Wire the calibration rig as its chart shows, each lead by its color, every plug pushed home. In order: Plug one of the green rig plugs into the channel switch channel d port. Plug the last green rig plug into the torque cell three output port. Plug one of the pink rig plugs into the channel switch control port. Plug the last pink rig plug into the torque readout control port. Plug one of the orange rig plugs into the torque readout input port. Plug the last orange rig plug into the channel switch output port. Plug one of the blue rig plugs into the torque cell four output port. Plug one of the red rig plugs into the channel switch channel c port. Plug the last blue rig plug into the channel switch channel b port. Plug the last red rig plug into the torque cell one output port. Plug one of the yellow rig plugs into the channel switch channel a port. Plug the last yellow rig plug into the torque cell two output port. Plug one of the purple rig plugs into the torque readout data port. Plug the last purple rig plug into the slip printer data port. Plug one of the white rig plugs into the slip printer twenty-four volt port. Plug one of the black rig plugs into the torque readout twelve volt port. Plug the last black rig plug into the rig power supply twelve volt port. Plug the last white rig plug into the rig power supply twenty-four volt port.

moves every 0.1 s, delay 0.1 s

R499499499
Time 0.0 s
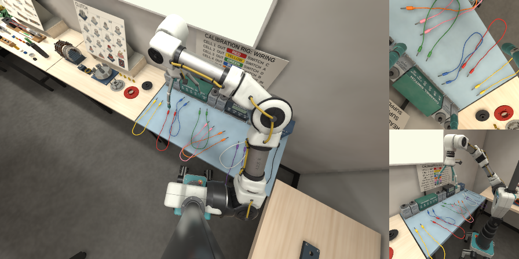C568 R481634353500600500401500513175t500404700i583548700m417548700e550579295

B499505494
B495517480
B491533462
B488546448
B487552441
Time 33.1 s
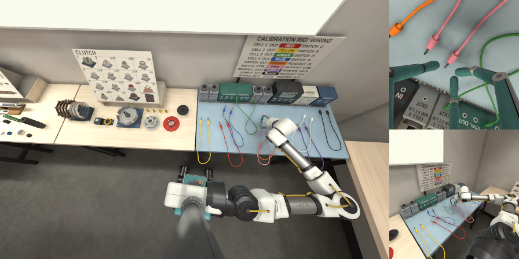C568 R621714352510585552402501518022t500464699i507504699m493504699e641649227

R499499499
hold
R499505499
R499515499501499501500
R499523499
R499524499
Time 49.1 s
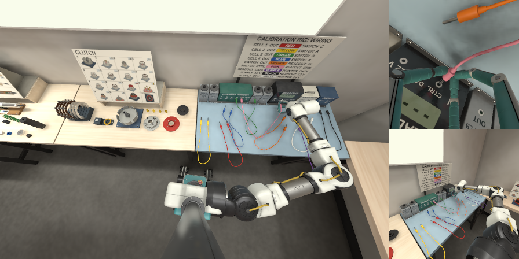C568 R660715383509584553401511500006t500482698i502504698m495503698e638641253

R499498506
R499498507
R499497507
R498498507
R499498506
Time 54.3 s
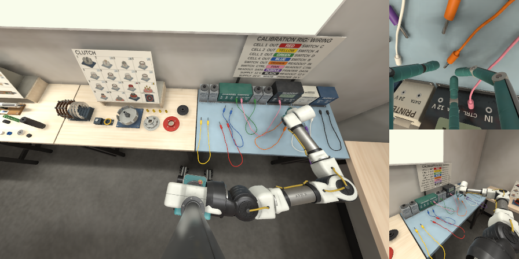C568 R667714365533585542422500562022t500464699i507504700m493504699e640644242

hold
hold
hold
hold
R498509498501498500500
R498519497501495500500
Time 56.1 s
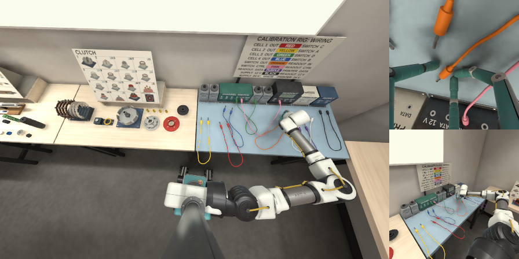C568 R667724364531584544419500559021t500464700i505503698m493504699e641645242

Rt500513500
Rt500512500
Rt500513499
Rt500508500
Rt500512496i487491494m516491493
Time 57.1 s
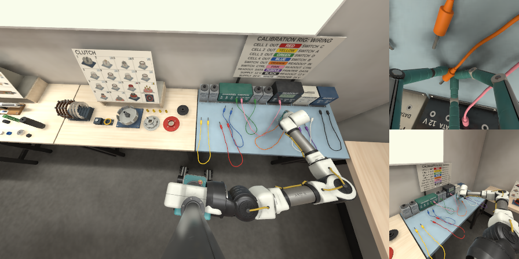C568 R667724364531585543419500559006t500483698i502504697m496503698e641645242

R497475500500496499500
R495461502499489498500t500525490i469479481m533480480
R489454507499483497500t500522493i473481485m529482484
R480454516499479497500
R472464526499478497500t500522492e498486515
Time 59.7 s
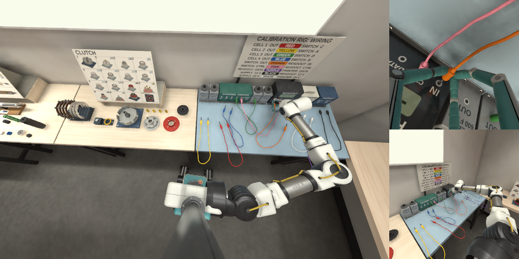C568 R649715385508586551401510498006t500482698i502504698m495503698e637640256

R498498506
R498498506
R499498507
R499498507t500524491i471480483m532482482
R499498509t500528489i467478479m535479478
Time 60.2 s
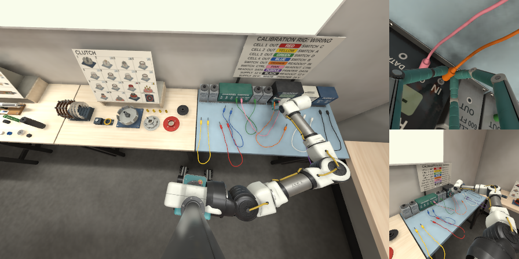C568 R650715388508586551401510498006t500482698i503504698m496503698e636639259

R499498509t500531487i463476475m539477475
R499499509t500533486i461475474m541476473e495496512
R498498508
R498498510
R498498511
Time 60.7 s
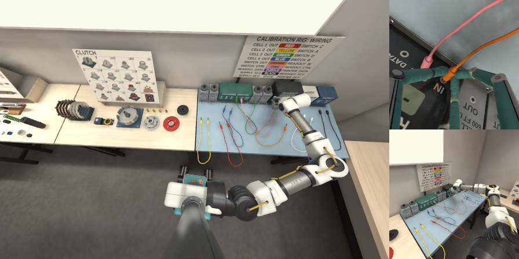C568 R650715391508586551401510499005t500483697i503504698m497503698e635638263

R498498513
R497498514
R497498515
Ri460474473
hold
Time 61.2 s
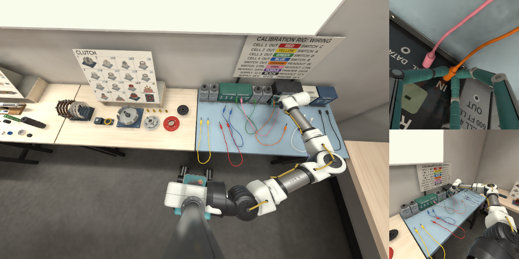C568 R650715394508586551401510499005t500484697i504505698m498504698e633638266

hold
hold
R496498500
R496498495
R496498494
hold
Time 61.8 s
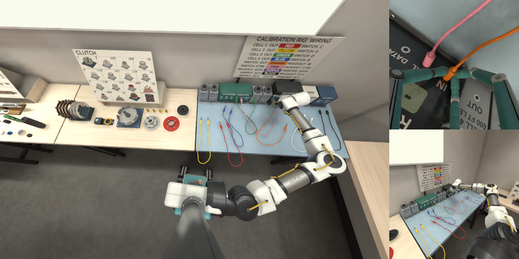C568 R650715393508586551401510499005t500483697i504504698m497503698e633638266

hold
hold
Rt500502498i492493496m509494496
Rt500487500i504500501m496501501
Rt500487500
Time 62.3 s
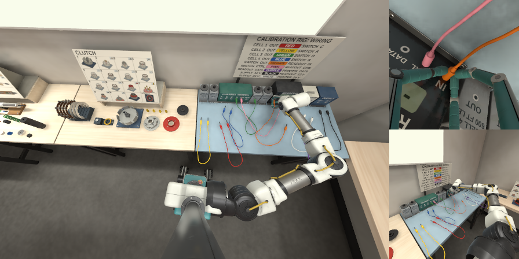C568 R649715393508586551401510498007t500480697i504503698m496502698e634638264

Rt500486500i503501501
Rt500491501
R499499499t500498501
Rt500503501
hold
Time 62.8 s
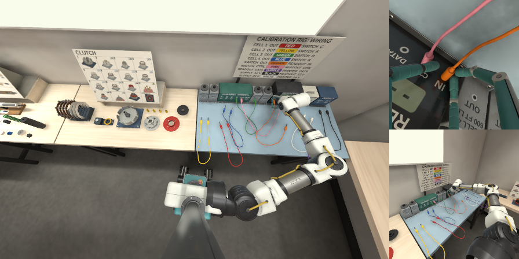C568 R650715392508586551401510498021t500465698i507504699m493504699e634638263

hold
hold
R499490493
R499481485
R502475472501505501500
R505475460501511502500t500499500
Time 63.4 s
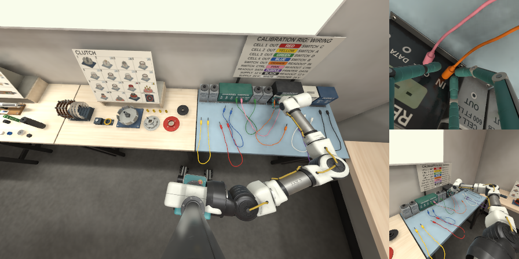C568 R650712390508586551401510498020t500468698i507504699m493504699e635638262

R509480449501515502500t500498501
R511485442501517503500t500497501
R514492438501517503500
R515496437501518503500
R516501437501518503500
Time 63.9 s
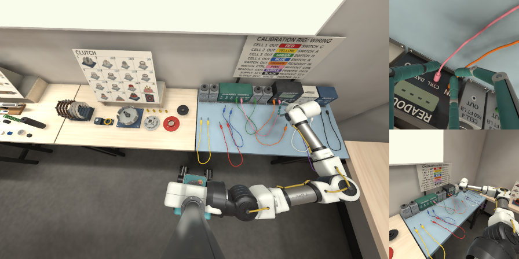C568 R655706370515585550402506519021t500465699i507504699m493504699e640642243

R515505438501518503500
R515510442502517503500
R513514449501517502500e496521458
R509519462501517502500
R505520476501517502500
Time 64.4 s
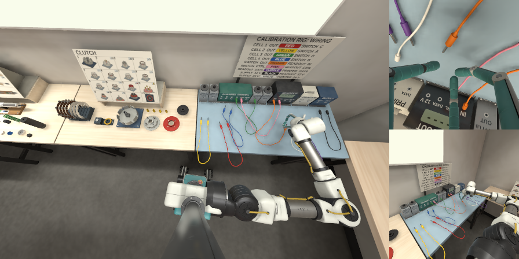C568 R662709347524585548409502542022t500465699i507504699m493504699e641650222

R502514488501512502500
R500508494
hold
R498500499500501500500
hold
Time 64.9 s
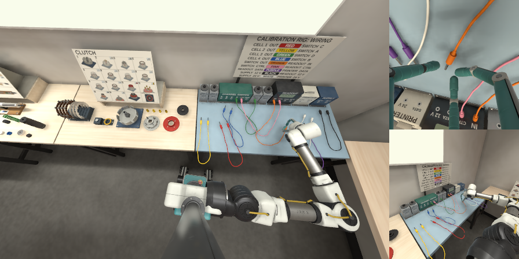C568 R663714342528585545416500553022t500465699i507504699m493504699e640652217

hold
R499498499
hold
hold
R500498499
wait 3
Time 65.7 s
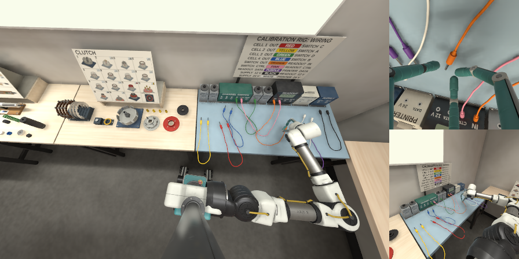C568 R664714342529585545416500554022t500465699i507504699m493504699e640652217

R500504498500494500500
R501509497500489500500
R503514496500484500500
R503515496500484500500
R502517497500488500500
R500517498
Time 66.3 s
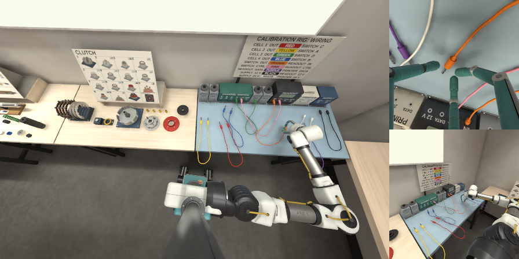C568 R664718342522585548409500542022t500465699i507504699m493504699e640653215

R499516499
R499512499
R499507499
hold
R499502499i505502502
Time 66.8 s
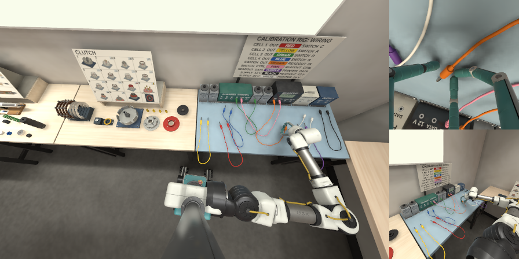C568 R664724342519585549407500536020t500465699i505503698m493504699e640653214

Ri508503503
Ri511504505
Ri513504505
Rt500505500i503501501
Rt500510500i503501501
Rt500511500
Rt500511500
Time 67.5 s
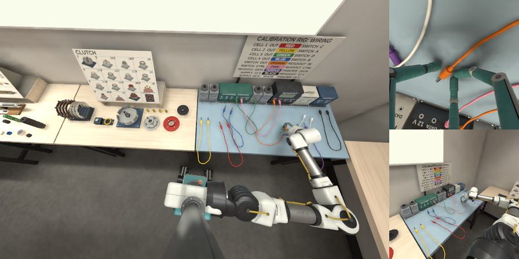C568 R665724342519585549407500536017t500470699i504503698m492504699e640653214

Rt500511500
Rt500507500
Rt500510496i487491494m516491493
Rt500523490i472482484m532482483
Rt500533484i460475473m541476473
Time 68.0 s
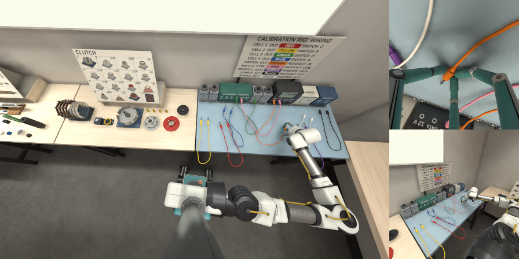C568 R665724342520585549407500536009t500480699i504504698m494504699e640653214

Rt500532486i461476474m541477473
R498495499t500532487m541476473
R496486500
R492474503500499500500
R484463508500496499500t500524491i469480481m533481480
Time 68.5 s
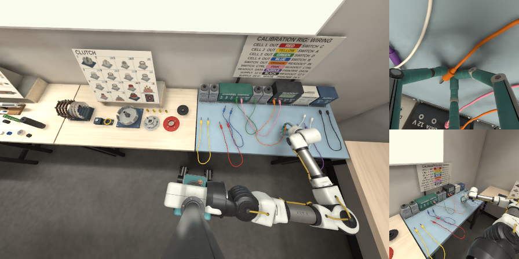C568 R664723341519585549407500536005t500482697i502504697m496503698e640653214

R473460515500494498500t500521493i473482485m529483484
R460462523499493498500
R451468529499493498500
R444475533499492498500
R442483534500492498500
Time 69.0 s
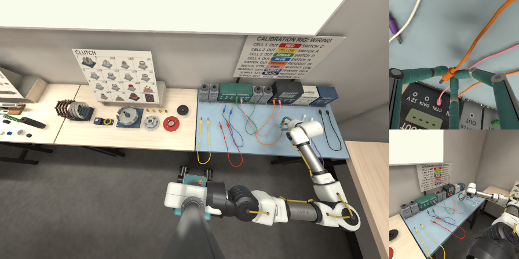C568 R653710348517585550405502530006t500482697i503504698m496503698e641651219

R440489535500492498500
R440493536500492498500
R439497536500492498500
R439498537500492498500
R440501536500492498500
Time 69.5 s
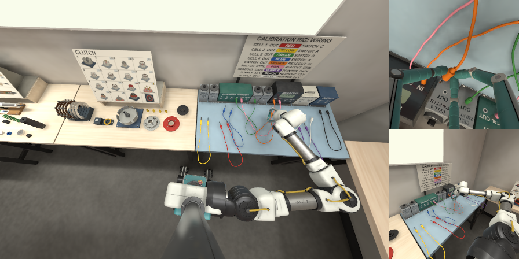C568 R630706362515585551402505519006t500482697i503504698m496503698e641646235

R441503537500492499500
R441506537500493499500
R445509536500493498500
R450513534500492498500e483473548
R460517528500492498500e484473538
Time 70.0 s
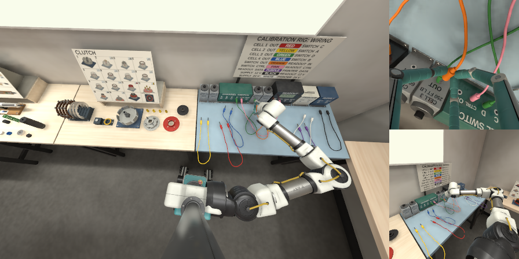C568 R607707377511585552401508509006t500482697i503504698m496503698e637642256

R474518520500492498500e487478528
R485516511500494498500t500525491i468480481m533480480
R494511506t500522493i472482485m529483484
hold
hold
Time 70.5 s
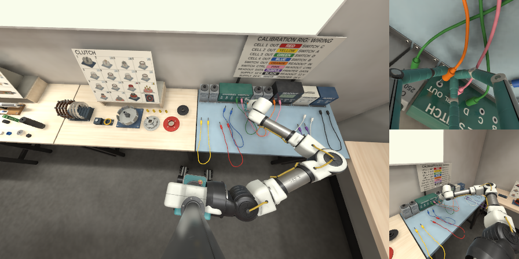C568 R597714385509585553401510500006t500482697i502504698m495503698e633636267

Ri473482484
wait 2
R498498500
R497498502500501500500
R497498504
R498498506
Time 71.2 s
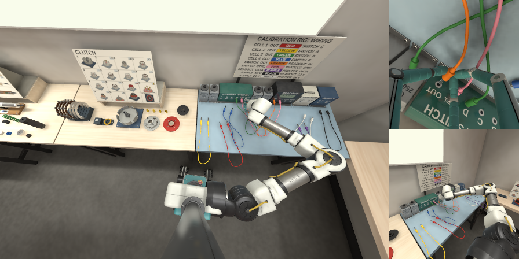C568 R596715386509584553401510500006t500481698i503503698m495502698e632636268

R499498506
R499498506
R499498506
R499498507
R499498507
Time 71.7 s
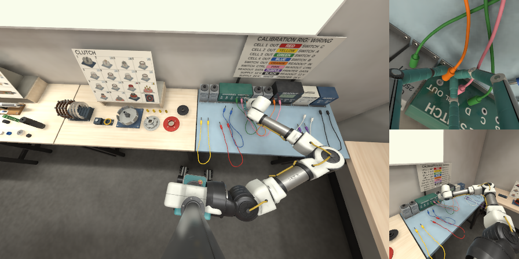C568 R596715388509585553401510500006t500481698i503503698m495502698e631635270

R499498507
R499498507
R499498508t500524491i470481482m531482482
R499498509t500527490i466479479m535480479
R499498509t500531487i463477475m539478475
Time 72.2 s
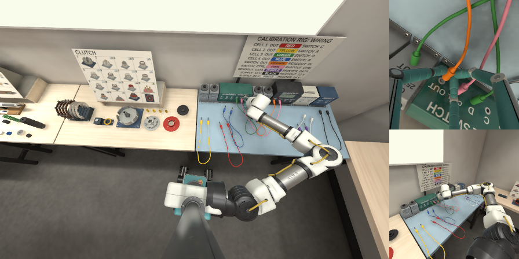C568 R596715391509585553401510500006t500481698i503503698m496502698e630635273

R499498508t500533486i461476473m541477473
R499498509t500532487
R499498511
R499497512
R498497513
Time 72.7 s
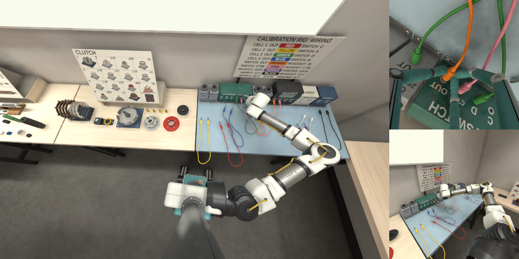C568 R597715394509585552401510501005t500482697i504503698m497503698e629635275

R498498512
hold
hold
hold
R498498500
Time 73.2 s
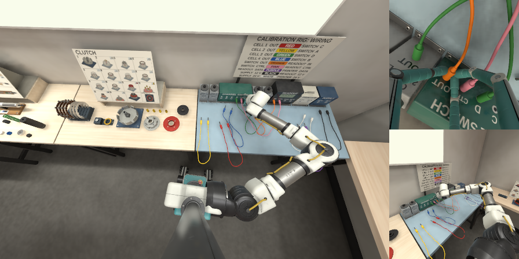C568 R597715396509585552401510501005t500482697i504503698m497503698e628635277

R497498495
R497498495
hold
hold
hold
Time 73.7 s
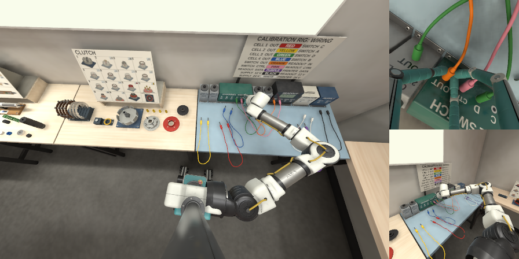C568 R596715395509584553401510501005t500482697i503503698m496502698e628635275

Rt500501498i492494496m509495496
Rt500487500i505501502m496502502
Rt500487500
Rt500485500
Rt500491501m499501500
Rt500497502
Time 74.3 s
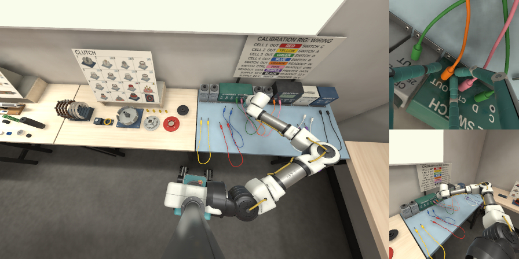C568 R596715394509584553401510500020t500467697i507504700m493504700e629635275

Rt500501502
Rt500502501
hold
hold
R497490495
R492482490
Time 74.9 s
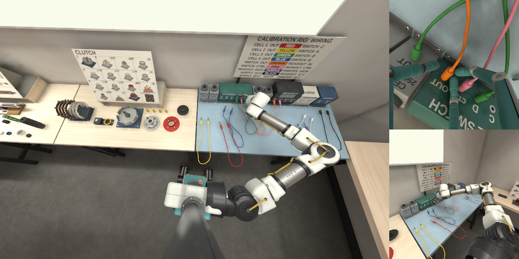C568 R596715394509585553401510500022t500464699i507504700m493504699e629635274

R483474483500503501500e503489493
R472473477501506502500
R461479473500509503500
R452486471500510503500
R447494471500510503500
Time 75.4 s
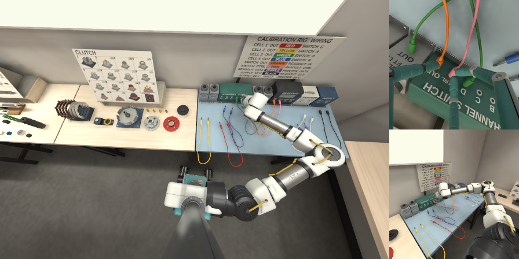C568 R588707387510584553401508507022t500464699i507504700m493504699e630632272

R445501471501509503500e493496513
R449509473501509504500
R456516476500510504500
R468520483500510504500
R479521489500509504500
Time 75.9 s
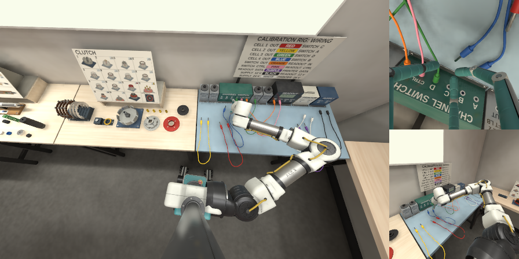C568 R569709377513585552402503520022t500464699i507504700m493504699e626631278

R489515495
hold
hold
R498499499500501500500
hold
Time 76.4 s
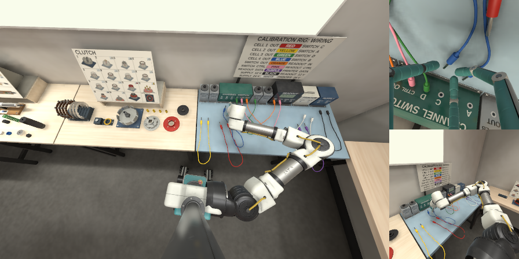C568 R565714375514585551404500527022t500464699i508504700m493504699e625633281

hold
R499499499
R499505499
R499516499500499500500
R499523500
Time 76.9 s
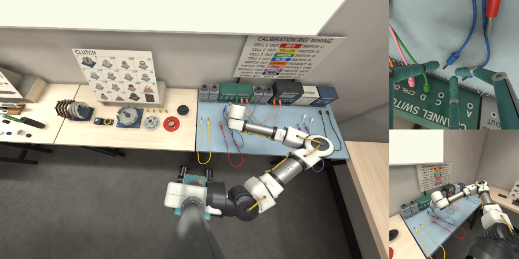C568 R565715375515585551404500527022t500464699i507504700m493504699e624634282

R499525500
R499520500
R499516499
R499510499
hold
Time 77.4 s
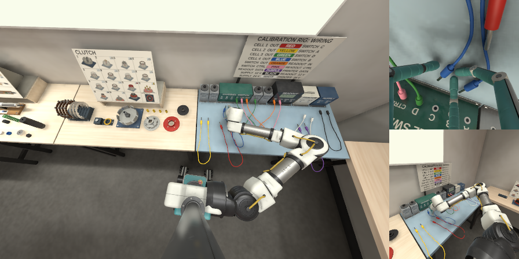C568 R565723375514585551404500526022t500464699i506504699m493504699e624638283

R499503499i504501501
Ri507503503
Ri510504504
Rt500500501i513505505
Rt500502501i504501502
Rt500508500
Rt500513500
Rt500513500
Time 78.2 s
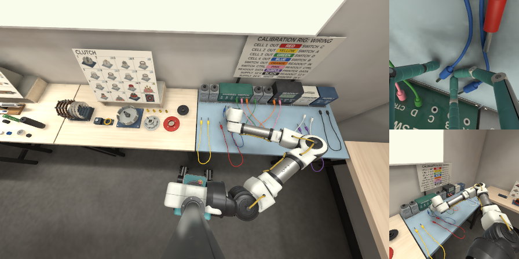C568 R565724375514585551404500526019t500466700i505503698m492504700e624639284

Rt500512500
Rt500513500
Rt500506498i496497498m507496497
Rt500518492i479486489m524486488
Rt500530486i465477478m537478478
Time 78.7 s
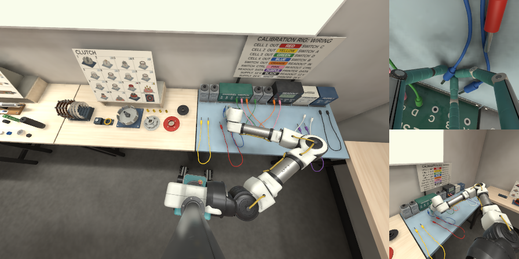C568 R565724375515585551404501527010t500481701i505505699m493504699e624639284

Rt500534485i462476475m539477475
R499499498i461476474m540477474e501498498
R500492499m541476473e502494496
R502482499e503489493
R509469500500498500500t500529488i465477477m537478476
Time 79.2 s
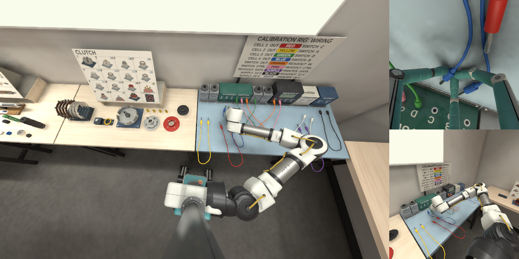C568 R565724375514585551404500526006t500483697i502504697m496503698e624639283

R519460500500496499500t500522493i473482485m529483484
R533459502500495498500
R547463503500494497500t500522492
R557471505500494497500i473482484
R563479505500494497500e520501459
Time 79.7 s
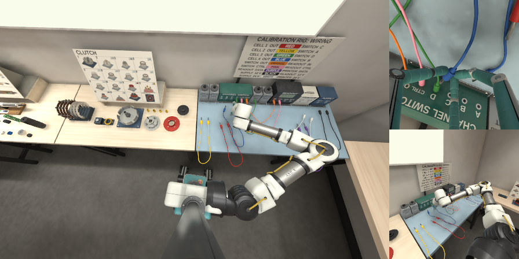C568 R574712377513585552402502522006t500482698i503504698m495503698e629634275

R566487505500494497500e518503461
R567493505500494497500
R567497505500494497500
R567500505500494497500
R567503506500495497500
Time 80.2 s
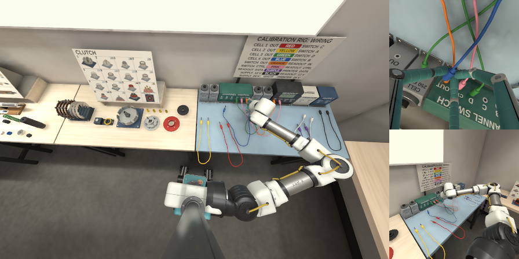C568 R600706379511584552401505513006t500482698i503504698m495503698e635635260

R566506507500495497500
R560512508500494497500e504505490
R552516508500494497500
R537519508500494497500
R523519506500495497500
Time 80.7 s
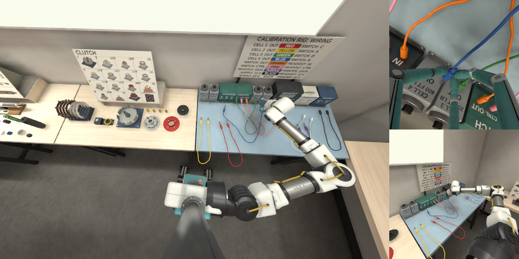C568 R625710382510584553400508505006t500482698i503504698m495503698e637638254

R511514504500496498500
hold
hold
hold
hold
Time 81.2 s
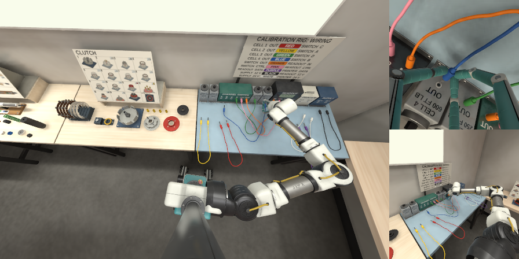C568 R631716384509584553401511500006t500482698i503504698m495503698e637640255

hold
hold
R498499499
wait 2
R497498500
R497498502502501500500
R497497504
R498498505
R499498506
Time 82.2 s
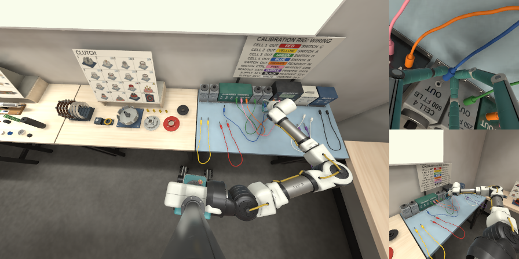C568 R631716385509584554401511501006t500482698i503504698m495503698e637640256

R499498506
R499498506
R499498506
R499498507
R499498507
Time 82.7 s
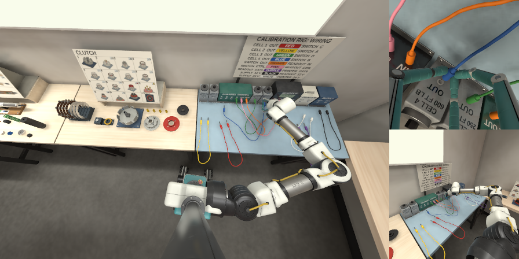C568 R631716388509583555401511501006t500482698i503504698m495503698e636640258

R498498507
R498497508t500524491i471481482m531482482
R498498509t500528489i467478479m535479478
R499497510t500531487i463476475m538477475
R499498510t500533486i461475474m540476473
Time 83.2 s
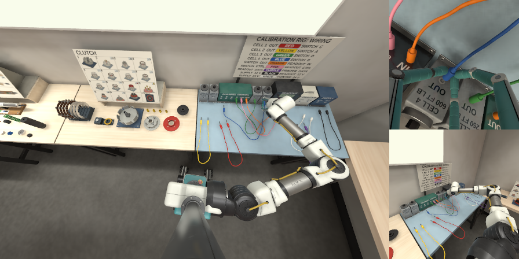C568 R631716391510583554401511501006t500482698i503504698m496503698e635639261

R498497509
R498498510t500532487
R498498511
R498498513m539476474
R497498513
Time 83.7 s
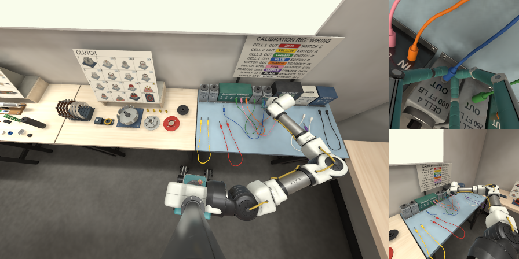C568 R632716393510584554401511502005t500483697i503504698m497503698e635639264

R497497510
hold
R497498506
hold
hold
R497498500
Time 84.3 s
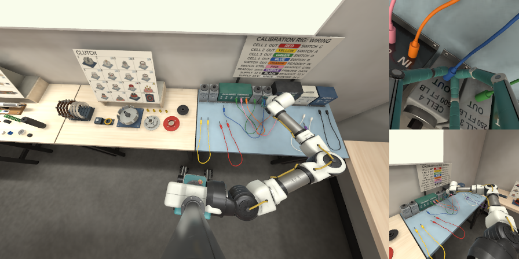C568 R632716396510584554401511502005t500483697i503504698m497503698e634639266

R496498495
R496498494
hold
hold
hold
